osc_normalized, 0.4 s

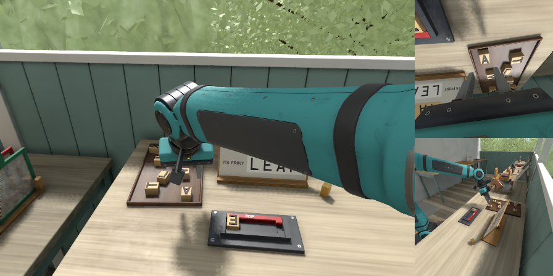R 460 447 86, 38 16 -91, -40 92 -1, 42. Camera -29 231 475, 83 28 -48, 32 -95 0

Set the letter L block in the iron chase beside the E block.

[0.123, 0.230, -0.006, 0.004, -0.002, 0.788, 0.24]
